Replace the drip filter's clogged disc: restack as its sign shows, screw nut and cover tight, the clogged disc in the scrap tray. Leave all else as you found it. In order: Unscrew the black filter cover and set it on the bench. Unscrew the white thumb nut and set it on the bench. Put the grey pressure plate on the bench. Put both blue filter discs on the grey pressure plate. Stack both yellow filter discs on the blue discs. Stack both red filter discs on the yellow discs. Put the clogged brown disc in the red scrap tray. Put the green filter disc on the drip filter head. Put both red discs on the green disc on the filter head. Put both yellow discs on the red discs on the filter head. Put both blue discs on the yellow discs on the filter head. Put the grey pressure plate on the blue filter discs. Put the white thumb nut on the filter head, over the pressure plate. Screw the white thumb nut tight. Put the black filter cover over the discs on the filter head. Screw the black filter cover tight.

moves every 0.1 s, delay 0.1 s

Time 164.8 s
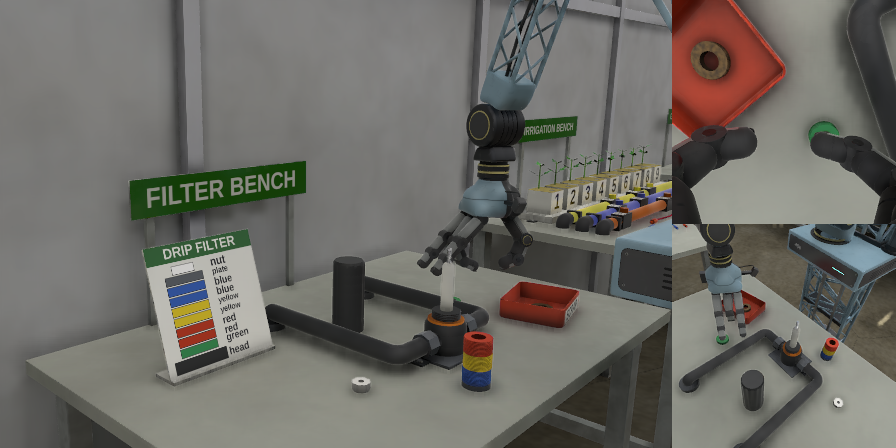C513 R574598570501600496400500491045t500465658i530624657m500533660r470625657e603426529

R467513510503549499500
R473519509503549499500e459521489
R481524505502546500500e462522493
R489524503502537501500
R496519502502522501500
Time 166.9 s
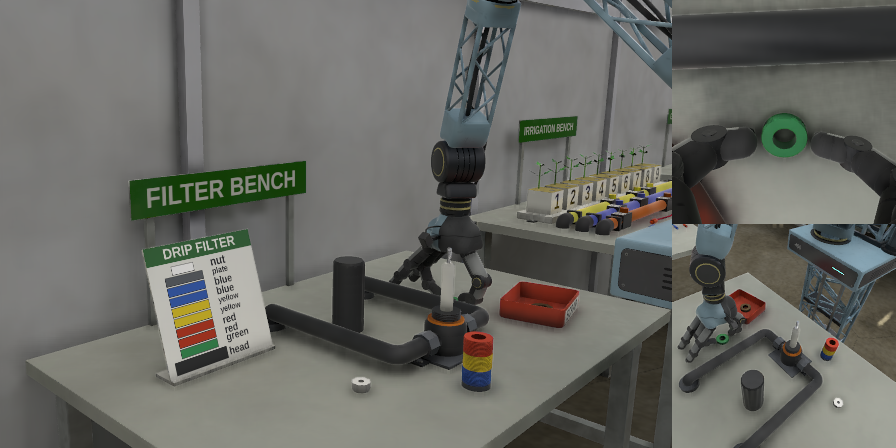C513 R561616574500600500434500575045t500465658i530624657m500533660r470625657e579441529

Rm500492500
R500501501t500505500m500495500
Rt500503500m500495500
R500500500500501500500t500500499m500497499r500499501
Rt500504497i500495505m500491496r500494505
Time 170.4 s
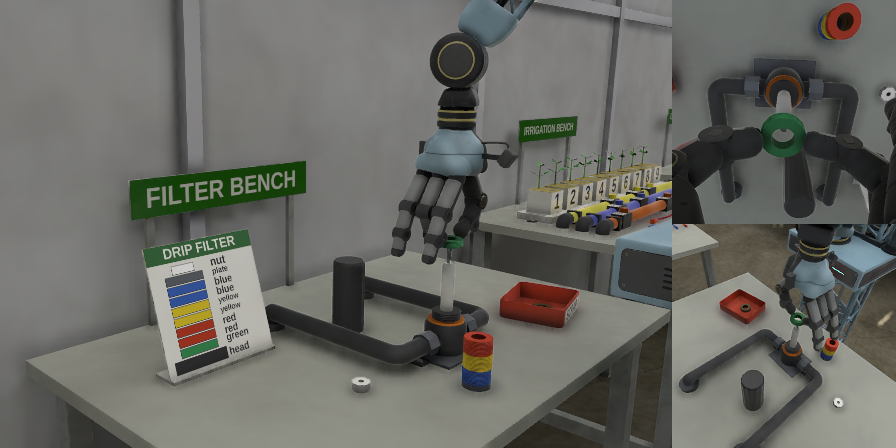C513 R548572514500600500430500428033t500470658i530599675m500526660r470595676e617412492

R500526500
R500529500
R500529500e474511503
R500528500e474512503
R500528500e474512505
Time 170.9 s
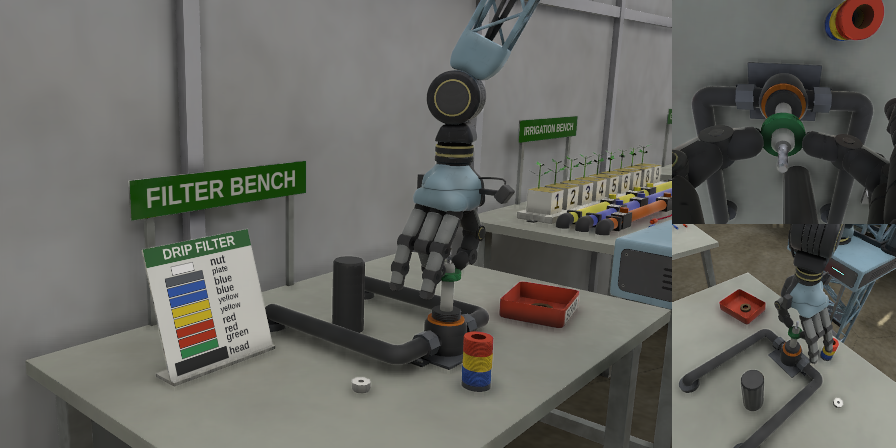C513 R548588514501600500430500428032t500470658i530599675m500526660r470595676e603417494

R500527500
R500524500
R500518500
R501511500
hold
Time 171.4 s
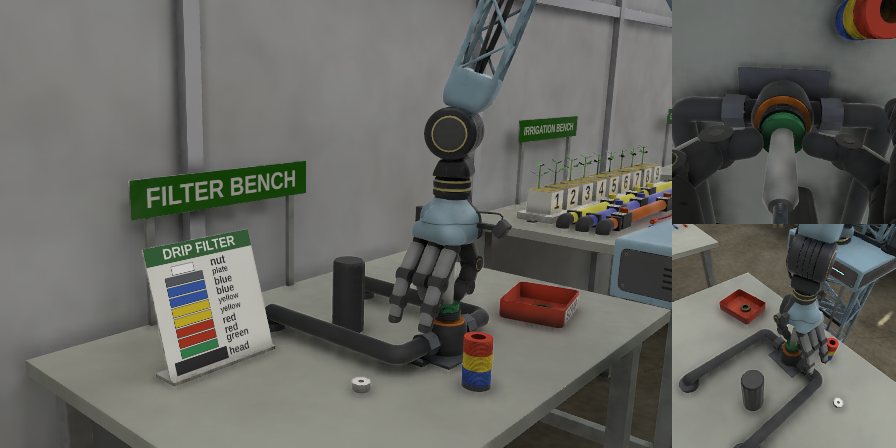C513 R548597514500600500430500428033t500470658i530599675m500526660r470595676e593423497

R501503500
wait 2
Rt500505498m500492497
R500502500500501500500t500501500m500499500
Rt500499500m500501500
R500502500500500500500t500499500
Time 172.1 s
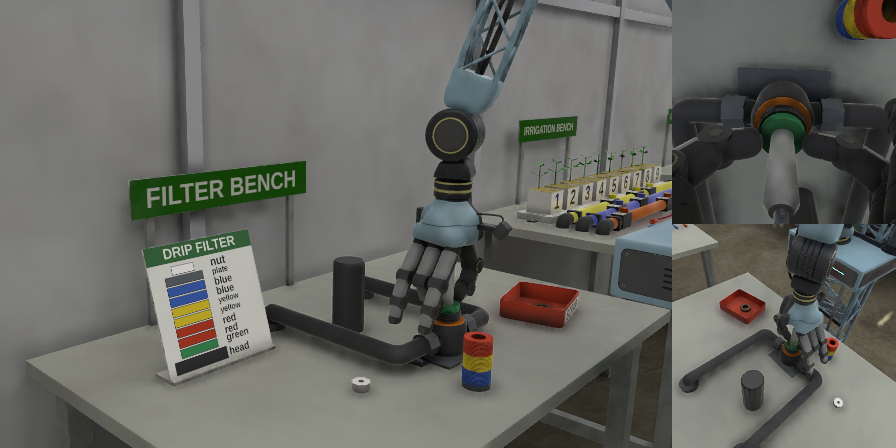C513 R548597514500600500430500429033t500469658i530599675m500526659r470595676e593423497

R500502501500499500500t500498500m500501500
Rt500498500m500501500
Rt500494501i500502499m500506501r500502499
Rt500494500i500513492m500507501r500515492
Rt500497500i500515491r500520489
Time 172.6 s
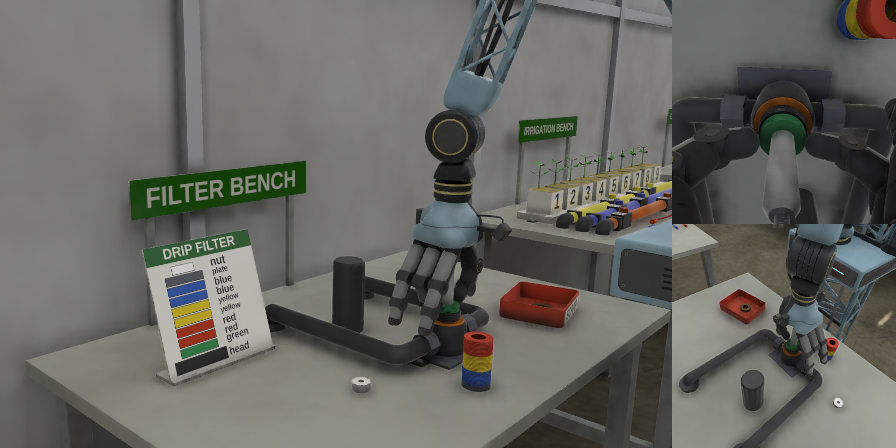C513 R548598515500600500431500428043t500465658i530602673m500531660r470599674e592423497

R500498500t500498500i500514491m500504501r500520488
R500493500t500499501i500511492r500515489
R500486500r500510492
R501473500i500506495
R501463500i500505495r500505496
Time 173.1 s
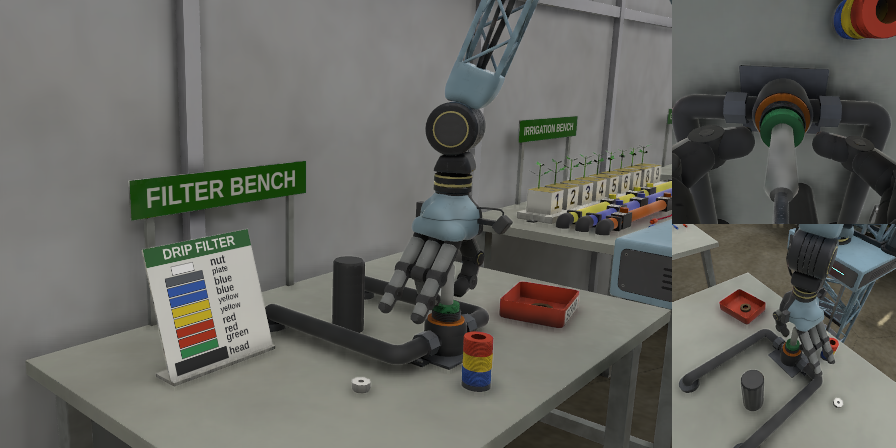C513 R548589515500600500431500428049t500462659i530620661m500535661r470623659e598420496

R501457500i500505495
R500457499i500504496
R500461498i500503497
R501468495r500502498
R502480486
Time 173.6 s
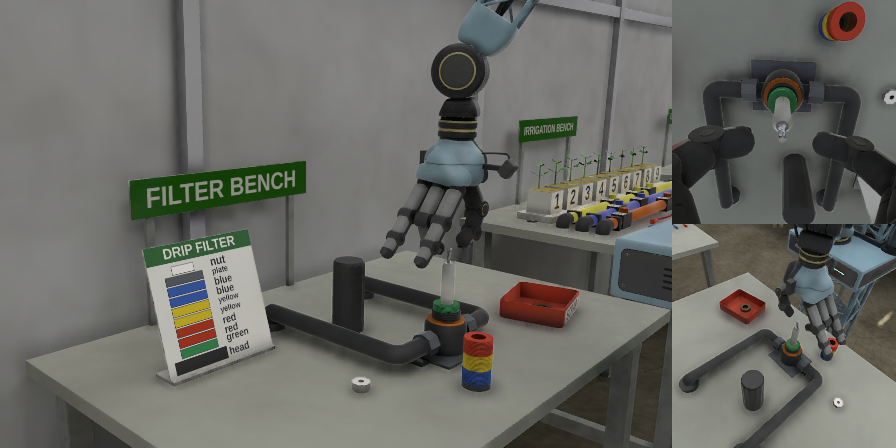C513 R548569513499600500431500428049t500463659i530619662m500535661r470623659e618411492

R505493474i500503497
R508508461i500506494
R509519455
R509530455i500507494e480506486
R508537459e470509485
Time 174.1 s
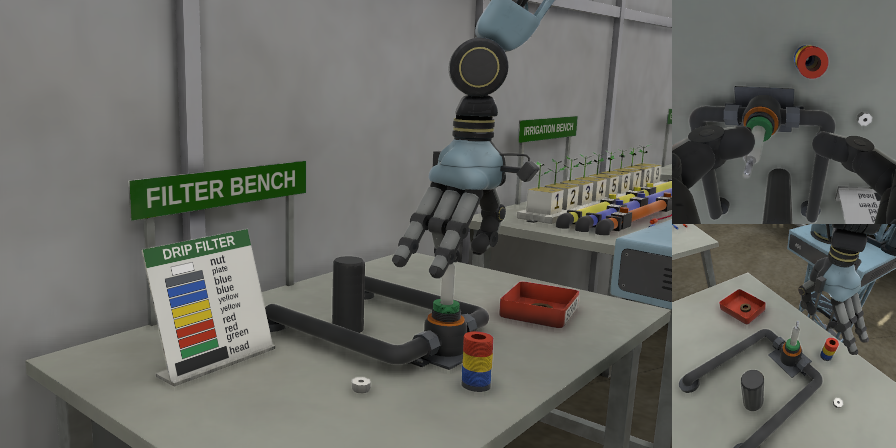C513 R552576494500600501430501428049t500463659i530620662m500535661r470623659e618411486

R507544466i500504497e460514487
R506547475i500503497e454519490
R503546486e453522495
R501541495e457522500
R501529500e469517503
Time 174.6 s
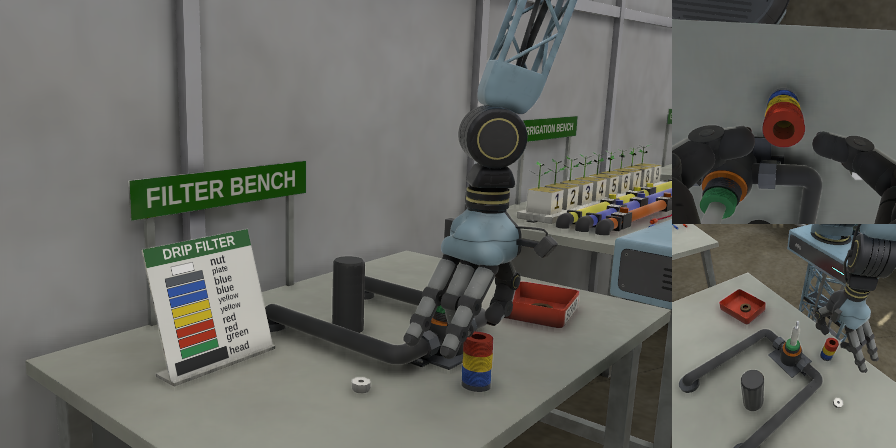C513 R555601483501600501430501428049t500463659i530625657m500535661r470623659e594422480

R501517500e481510503
R501507500e492505503
Re498502502
hold
hold
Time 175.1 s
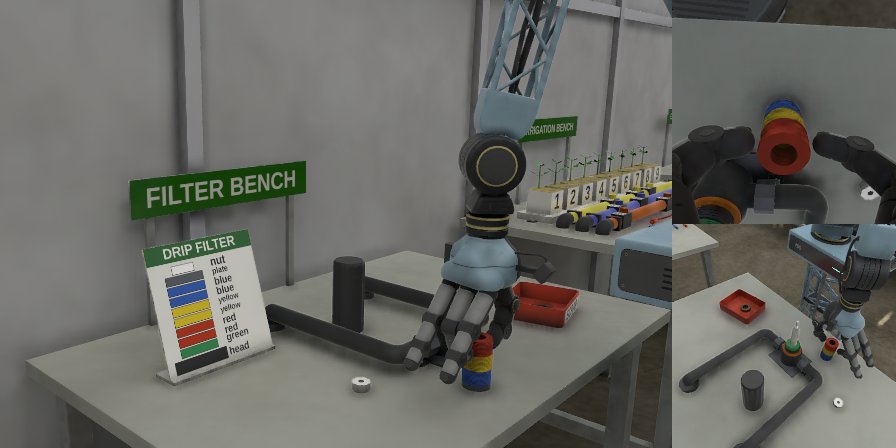C513 R555604483500600500431500428049t500463659i530625657m500535661r470623659e589424481

R499499500t500502498m500498499r500502498
R498499501t500505498m500495499
Rt500505499
Rm500495500
Rt500503500m500495500
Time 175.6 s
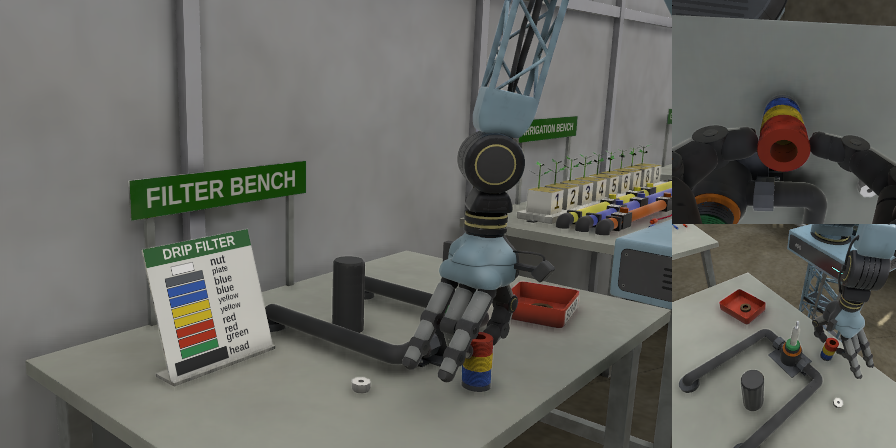C513 R554604483500600500431500428040t500467658i530625657m500530660r470622660e589424481

Rt500503499i500499501m500498499
Rt500507498i500495505m500492497r500499500
Rt500510497i500493506m500487494r500496503
Rt500510496i500493506m500485493r500493506
R500496500t500510497i500492506m500484494r500494504
R500491500i500492506m500485494r500495503
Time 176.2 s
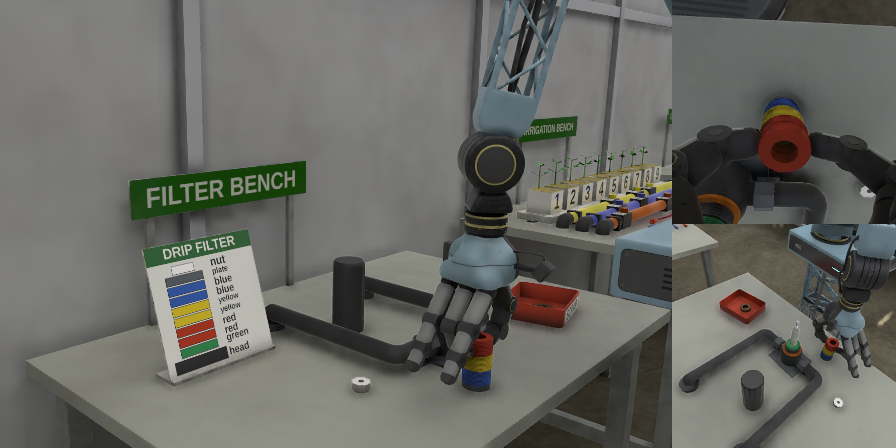C513 R554603483500600500431500428036t500469658i530615665m500529659r470612668e590424481

R501480501i500492506r500496503
R500467504t500510496i500492505r500492505
R499456509i500492505r500493504
R497451516i500494504r500497502
R495452525i500494504r500497501
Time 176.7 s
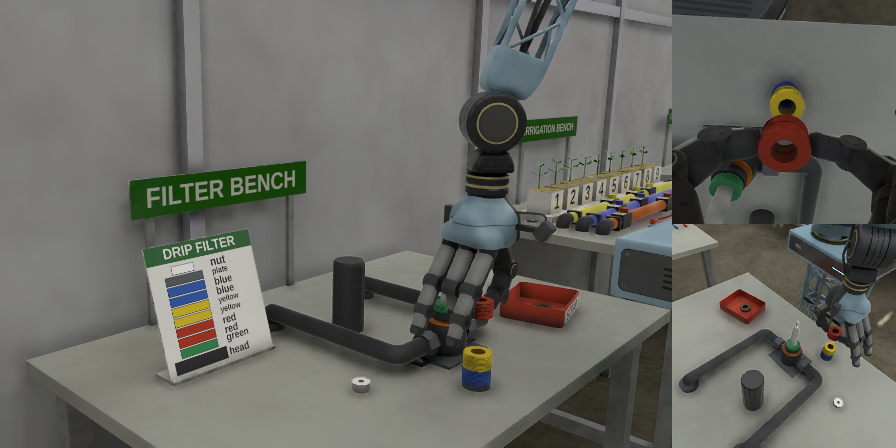C513 R553583488499600500431500428036t500469658i530605672m500529659r470605672e609414484

R493455532
R492462540i500499500
R491471546m500485495r500496502
R491484545i500501499r500494503
R492498539i500497501
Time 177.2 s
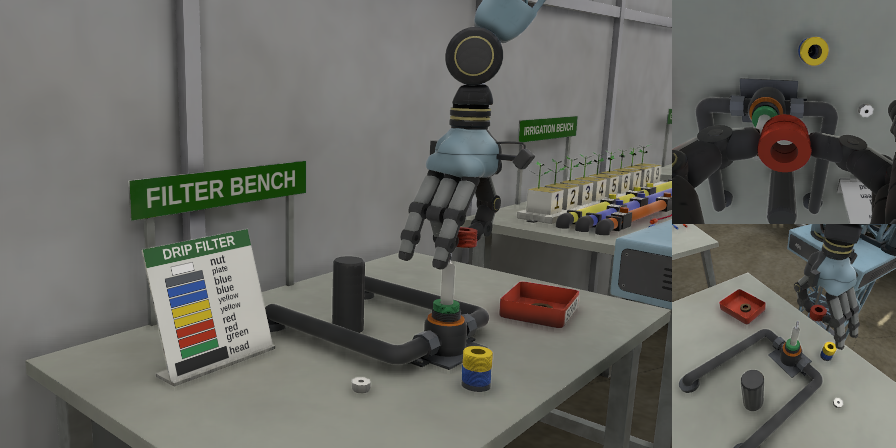C513 R549567507500600500431499428036t500469658i530602673m500529659r470599675e623410490

R494508527e484505505
R496511514i500496502r500498501e485505501
R499509504i500496502
R501504501
hold
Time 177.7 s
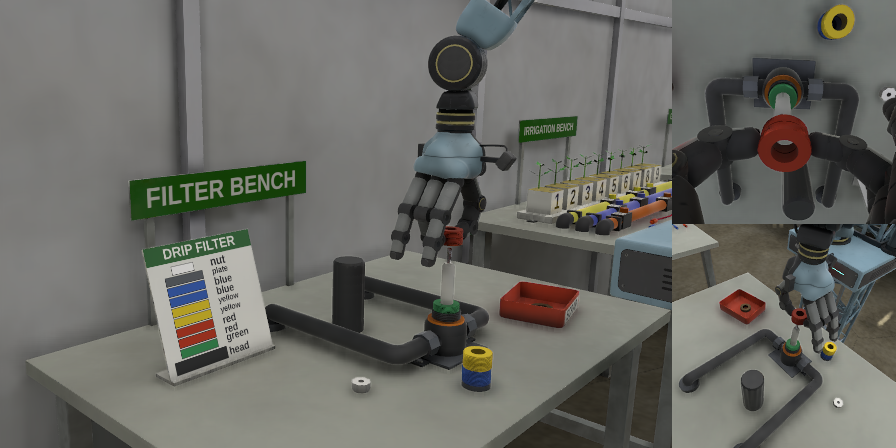C513 R548571515500600500431500428036t500469658i530596676m500529660r470595676e617412491

hold
hold
R500506500
R500514500
R500523501
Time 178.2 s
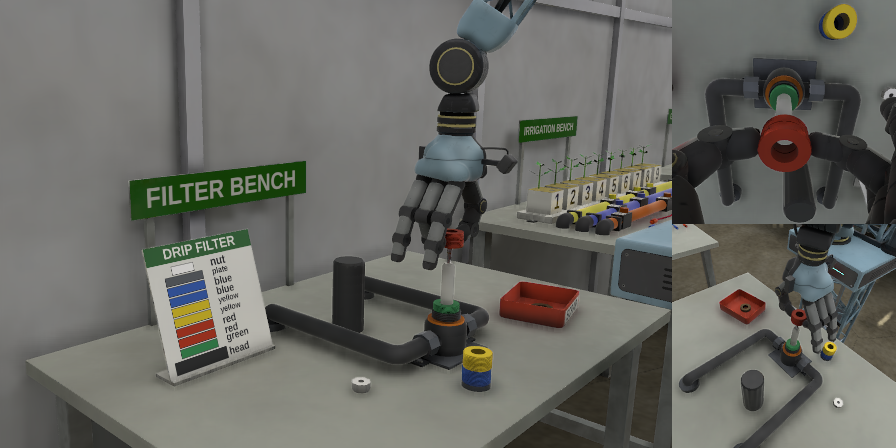C513 R548575515500600500430500428036t500469658i530596676m500529660r470595677e614413492

R500529501
R500532500
R499532500
R500531500
R500528500
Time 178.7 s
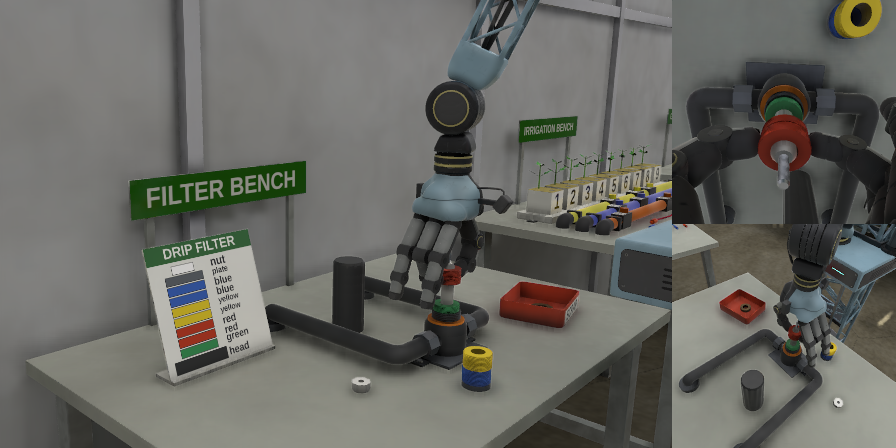C513 R548591515500600500430500428036t500469658i530596676m500529660r470595677e599419496

R500521500
R501513500
R501506500
hold
hold
Rt500507497i500499500m500489496
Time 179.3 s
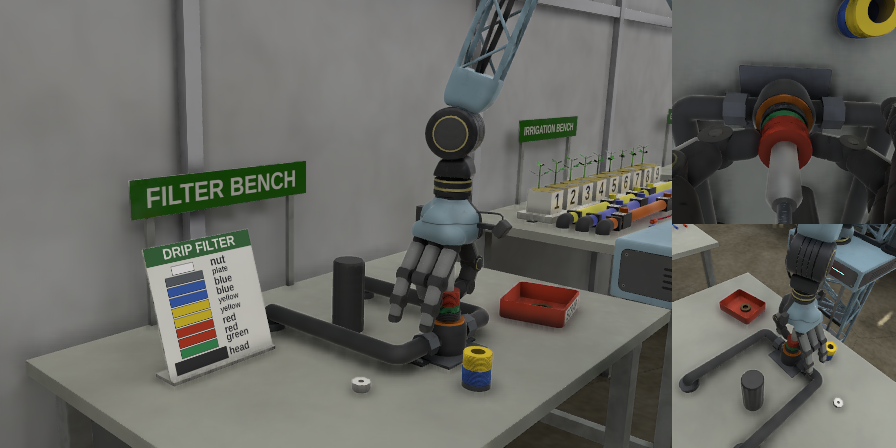C513 R548597515500600500430500428036t500470657i530595676m500529659r470595677e594422497

R500501500500499500500t500502499m500496499
Rt500499500i500501500m500499500
R500501500500501500500i500501500m500500501
Rt500499500m500501500
hold
Rt500497500m500503500
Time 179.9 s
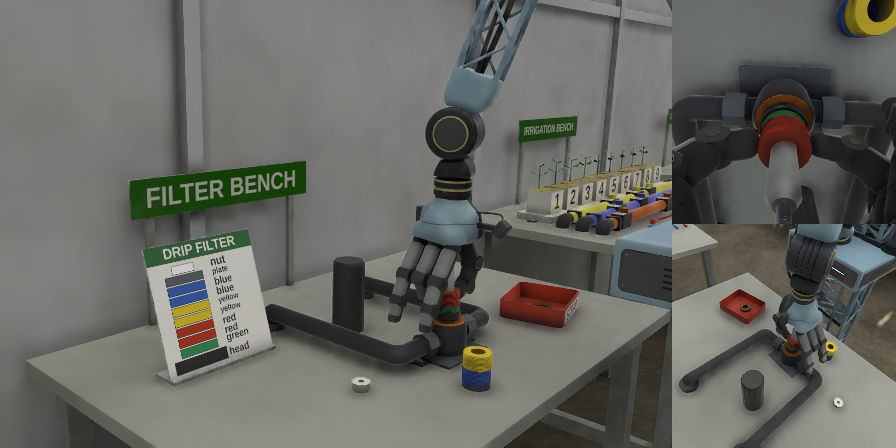C513 R548597515500600500430500428040t500468657i530596676m500531660r470595677e594423498

Rt500495502i500509495m500505501r500510495
Rt500494503i500516491m500505502r500517491
Rt500496502i500520487m500502501r500521487
R500499500t500499501i500516489r500518487
R500493500i500513490r500510492
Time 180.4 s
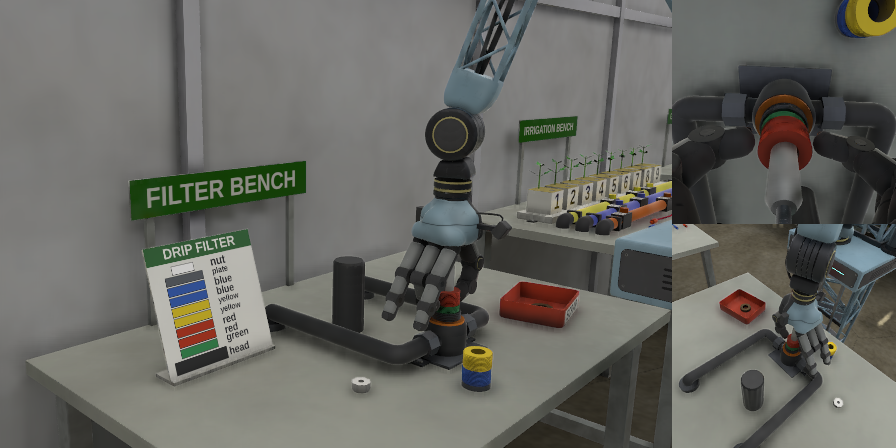C513 R548597515500600500430500428050t500463659i530617663m500536661r470618663e593423498

R500485500i500509493r500508493
R501472500
R501462500r500504497
R501456500i500501499e538482488
R500457500e537484488
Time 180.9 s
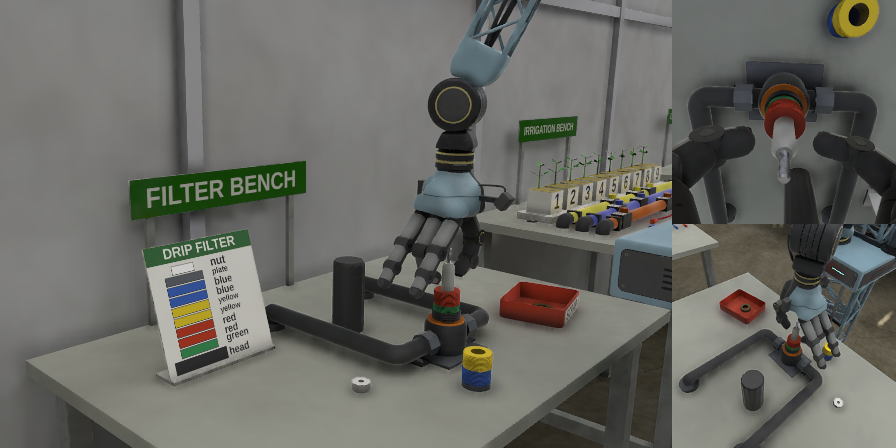C513 R548579515499600500430500428049t500463659i530624657m500536661r470625657e608415493

R500465499
R501476495
R503487483
R505497469
R508509457
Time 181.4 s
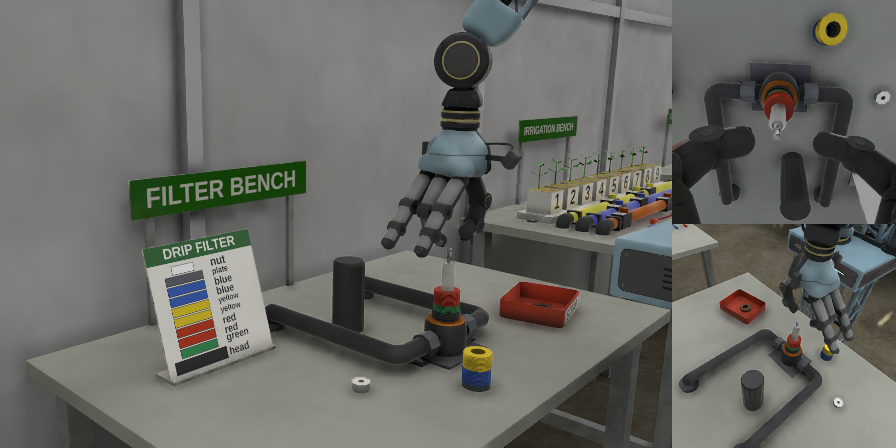C513 R549570508500600500430500428049t500463659i530624657m500536661r470625657e620411489

R509520451
R509532453
R508541460
R506549470
R504553480
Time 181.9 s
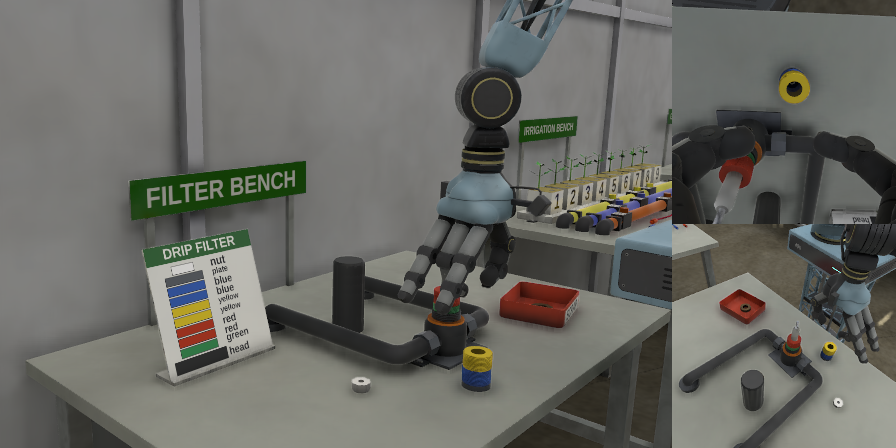C513 R554588486500600501430501428049t500463659i530625657m500536661r470625657e606416482

R502552489
R501547496
R501535500
R501521501
R501509501
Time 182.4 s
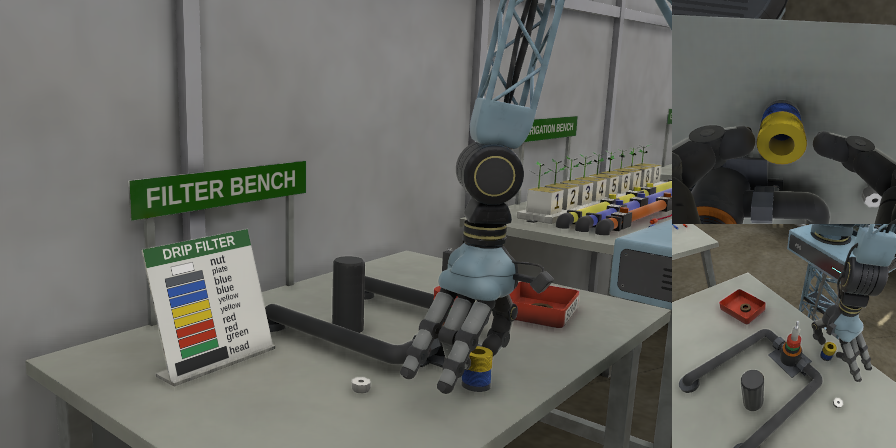C513 R554610483500600501430501428049t500463659i530625657m500536661r470625657e584428481

hold
hold
hold
Rt500503499m500496499
R501500500499501500500t500505499m500495499
Rt500504499m500495499
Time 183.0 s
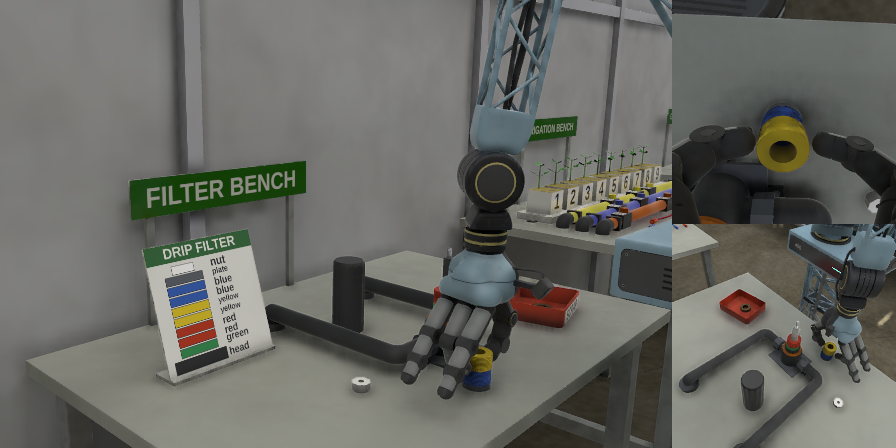C513 R555610483500600500430500429044t500465659i530625657m500533660r470625657e583428482

R500500500500499500500m500495500
Rt500503499m500495500
Rt500504499m500498499
Rt500507498i500495504m500493497r500497503
Rt500510497i500493506m500487494r500493506
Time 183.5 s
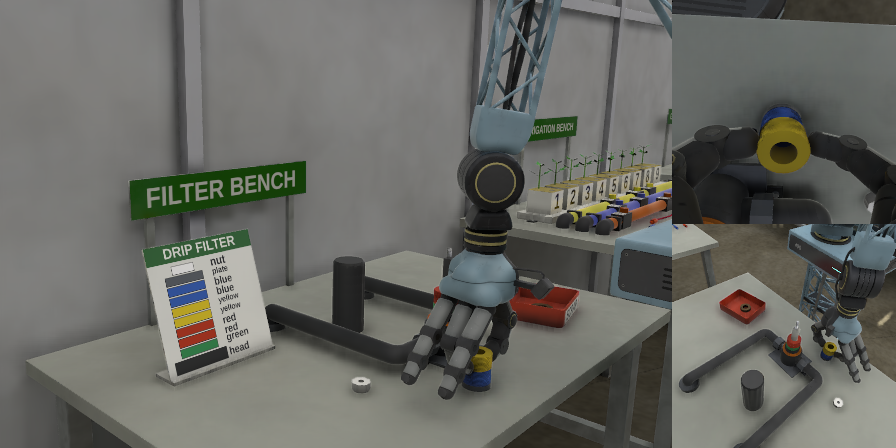C513 R554610483500600500430500428038t500468658i530623658m500530660r470624657e583428482

R500499500t500510496i500493506m500484493r500492507
R500494500t500510496i500492506r500492506
R501486501i500492506r500492506
R500472503i500492506r500492506e529481497
R499459506i500492505r500492505
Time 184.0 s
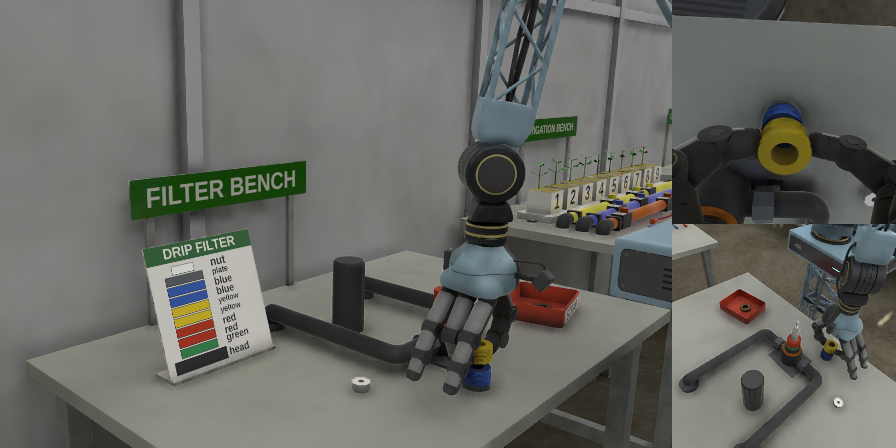C513 R554601483500600500430500428036t500470658i530611668m500529659r470611668e590424482

R498451512i500492505
R496448520i500493504
R494449528i500493504r500494503
R494453535i500494503r500493504
R492460541
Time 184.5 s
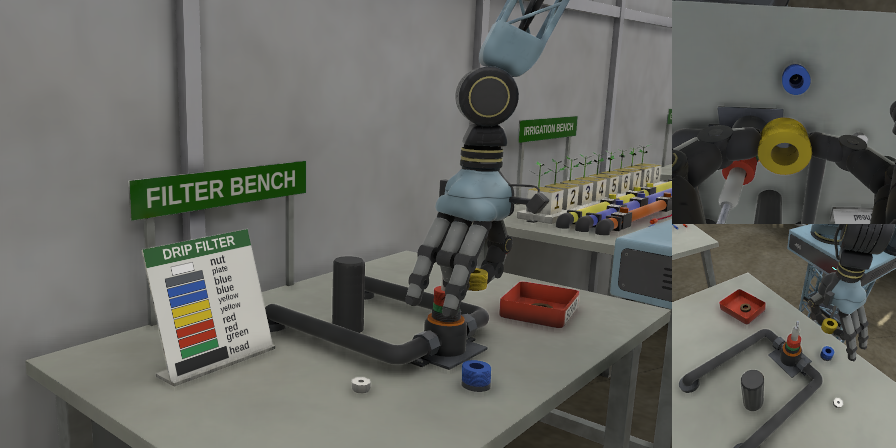C513 R552577495499600500431499428036t500470658i530600674m500529659r470602673e616412487

R491468545i500496502r500495502
R491481543
R493494536
R495505523i500498501r500497501
R497510511
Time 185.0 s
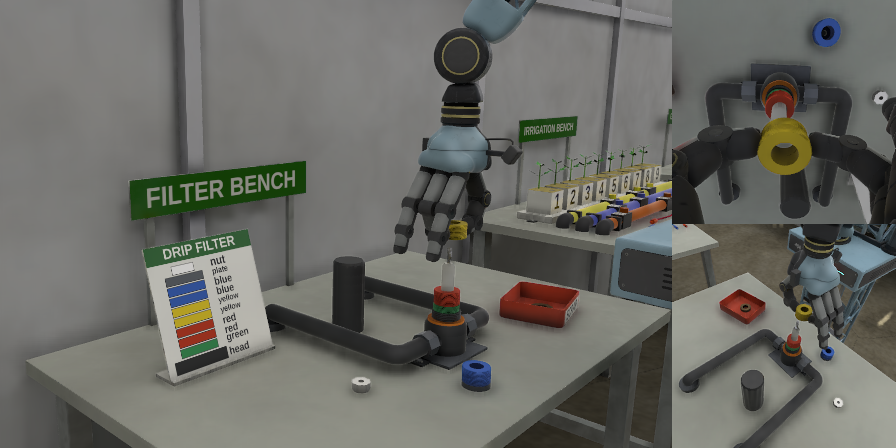C513 R548569514500600499430499428036t500470658i530597676m500529659r470596675e619411492

R500508503
hold
hold
R500500500
R500501500
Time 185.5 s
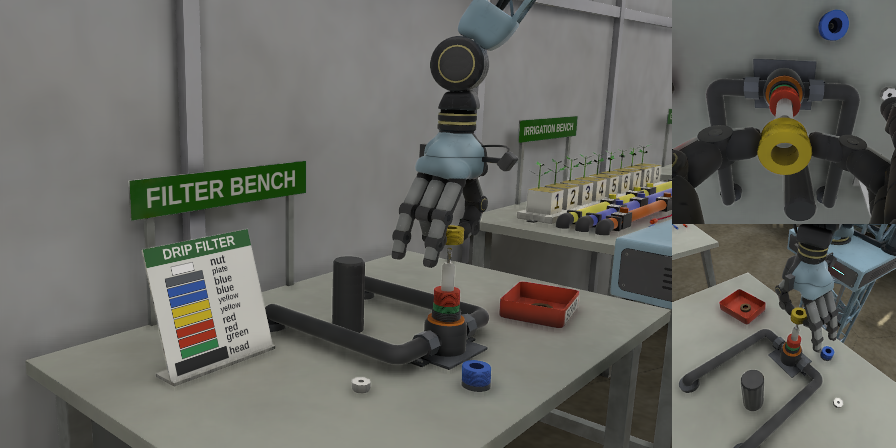C513 R548571515500600500430500428036t500470658i530596676m500529659r470595676e617412492

R500507500
R500515500
R500525500e477508500
R500531500e471511502
R500533499
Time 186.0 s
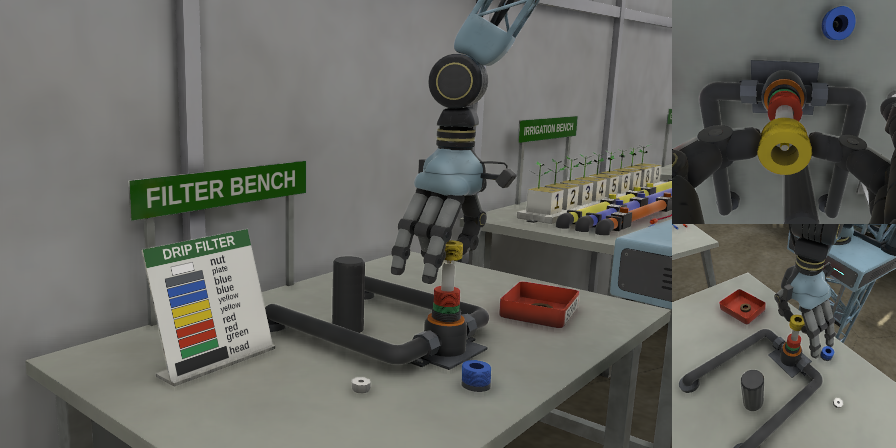C513 R548581515500600500431500428036t500470658i530596676m500529659r470595676e608415493

R500531500
R501523500
R501514500
R500506500
R500502500
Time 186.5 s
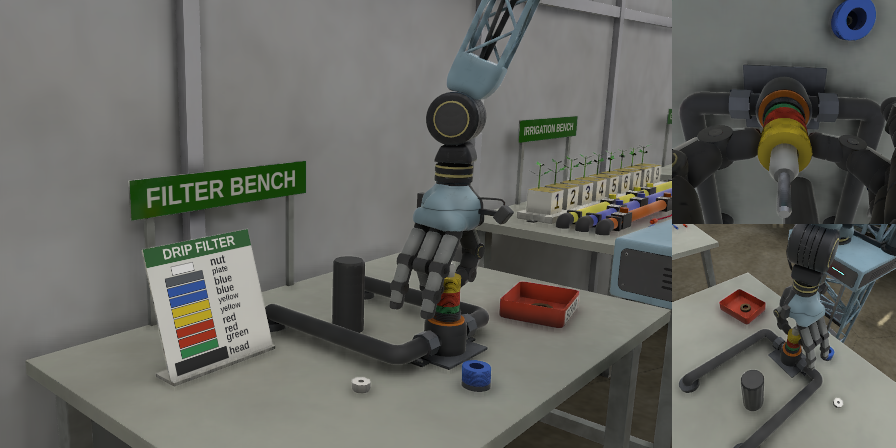C513 R548591515500600500430500428036t500470657i530596676m500529659r470595676e598419496

hold
hold
Rt500505499m500492498
R500502500500499500500t500500501m500499500
Rt500499500m500500501
R500502500500501500500m500501500
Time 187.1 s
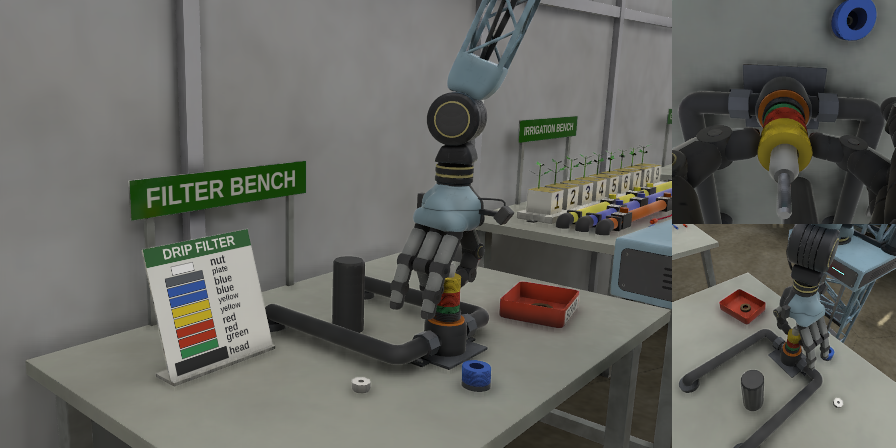C513 R548591515500600500431500428038t500469657i530596676m500530659r470595676e599419496

Rt500499500
Rt500499500m500501500
Rt500495501m500504501
Rm500504502
Rt500496502i500502499r500502499
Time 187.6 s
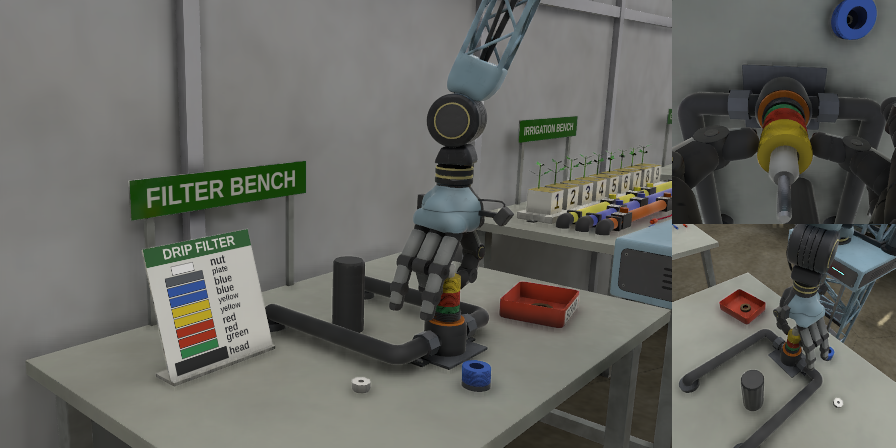C513 R548592515500600500430500428046t500464658i530596676m500534660r470595676e598420496

Ri500515492r500515492
R500498500i500517490r500520489
R500493500i500516490r500517490
R501486500i500512491r500514490
R501474500i500512490r500511491
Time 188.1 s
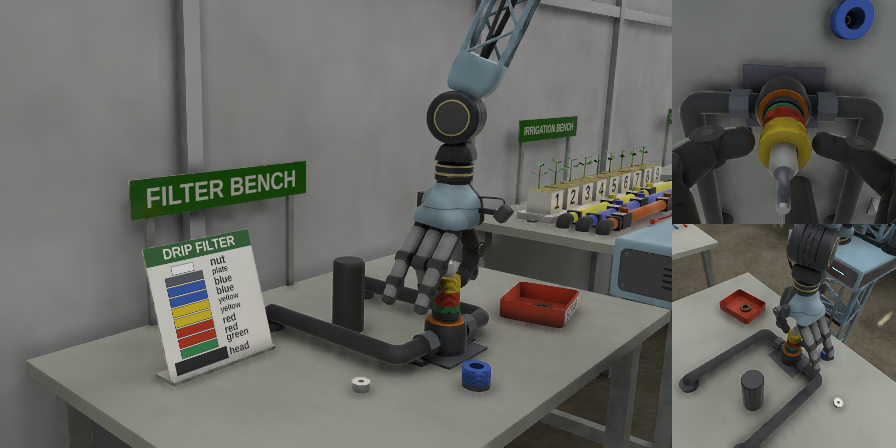C513 R548589515500600500430500428048t500463659i530615665m500535661r470615664e601418495

R500463500r500509493
R500458500i500506495
R501460499500500499500
R502470493
R503483483
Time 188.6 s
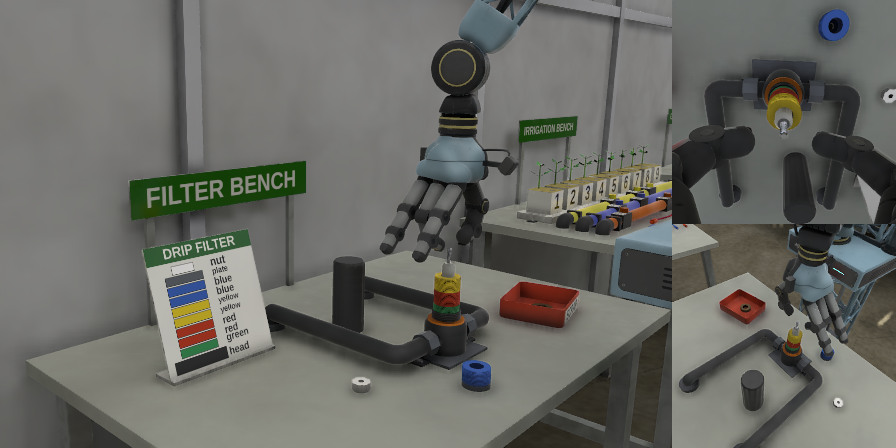C513 R549569512500600500430500428048t500463659i530625657m500535661r470625657e619411491

R505500470
R507514461
R508527457
R508536458
R507544464e462513487
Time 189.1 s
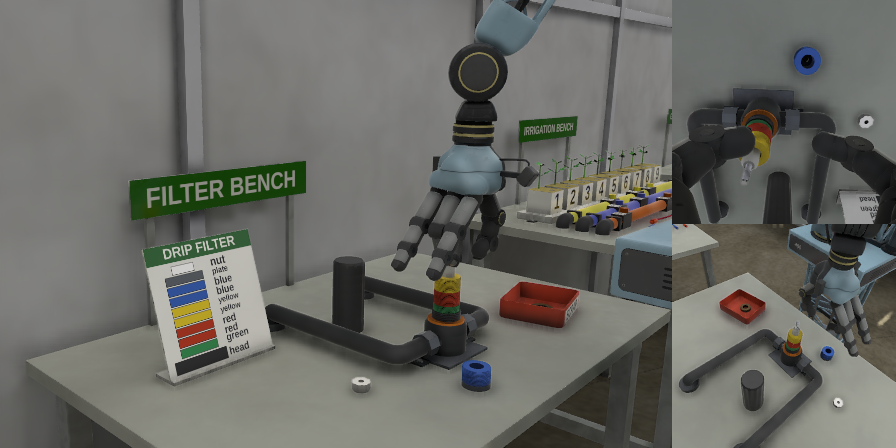C513 R553581492500600501430501428048t500463659i530625657m500535661r470625657e615412486

R505548471e454518487
R504551479e449523491
R503552485
R502550492
R501545497
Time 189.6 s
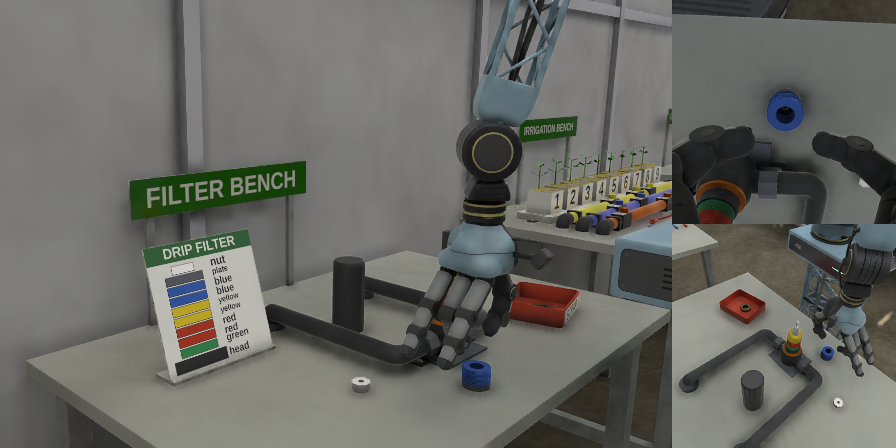C513 R554608483501600500430501428048t500463659i530625657m500535661r470624657e588425481

R501533500
R501521500
R501509500
hold
R500500501
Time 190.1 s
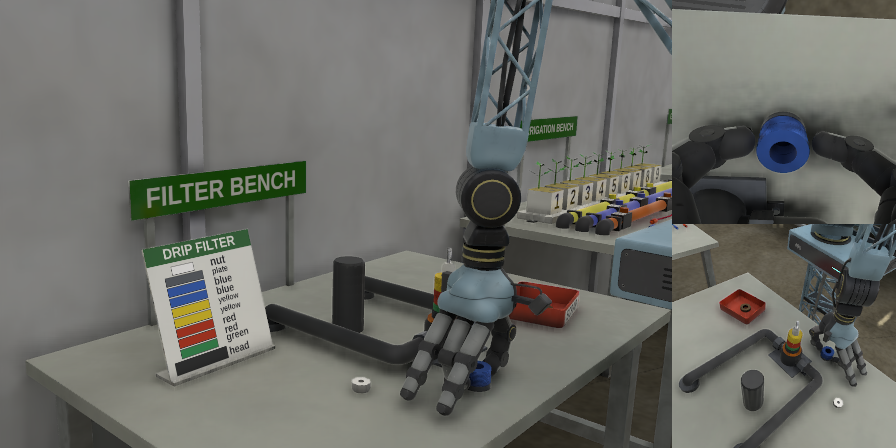C513 R554616483500600500430500428048t500463659i530625657m500535661r470624657e577433482

hold
Rt500501498m500499499
Rt500505498m500496499
R500500500500501500500t500504499m500496499
Rm500495500
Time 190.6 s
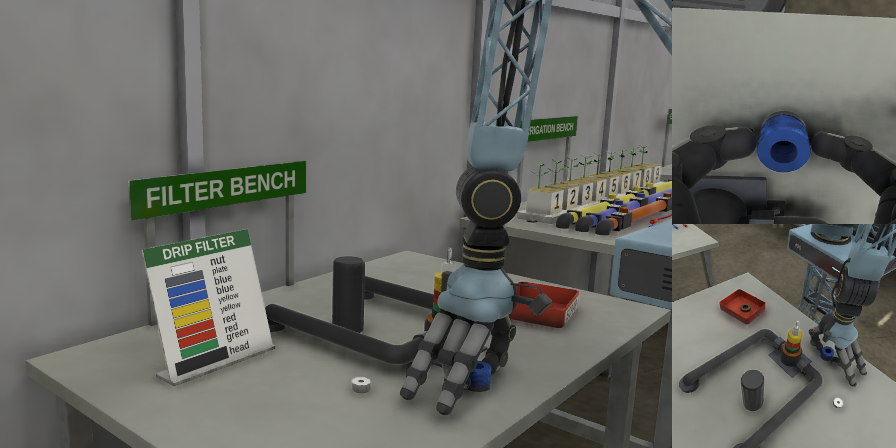C513 R554616483500600500430500429043t500466658i530625657m500532660r470624657e577433482

R500500500500499500500t500503500m500495500
Rt500502500m500499500
Rt500505499i500498502m500495498r500499501
Rt500508497i500493506m500489495r500495504
Rt500511496m500484493r500492507
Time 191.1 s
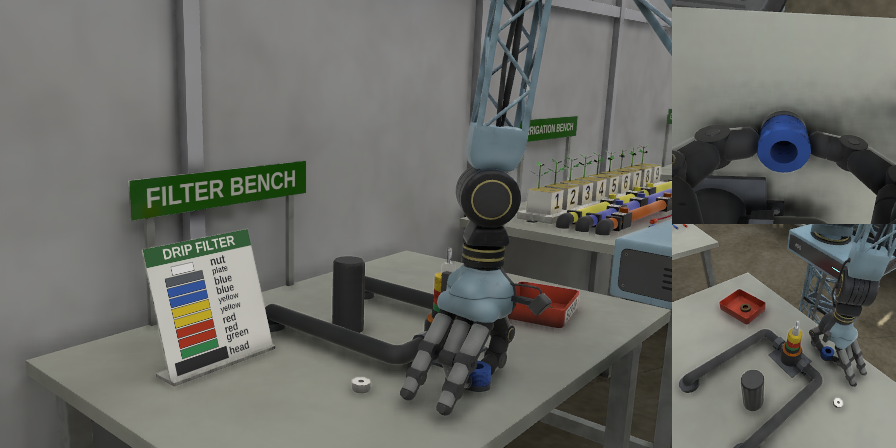C513 R554616483500600500430500428038t500468658i530623659m500529660r470623659e577433482

R500499500i500492506m500485494r500493506
R500494500i500492506m500485494r500492506
R500487500i500492506r500491506
R501474502i500492505r500493505
R500461505i500492505r500492505
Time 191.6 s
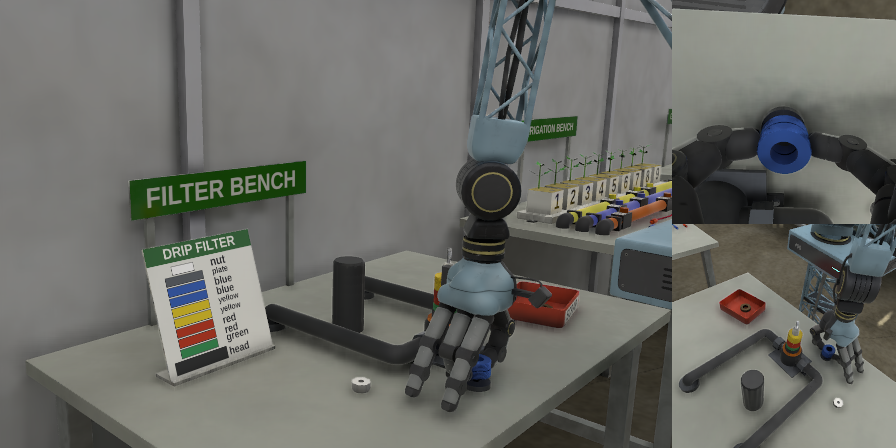C513 R554608484500600500431500428036t500469658i530608669m500529659r470610669e583428482

R499451510i500492505r500492505
R497446515i500492505
R496446521r500495502e555474506
R495448526e551479506
R494451531r500496502e544484507
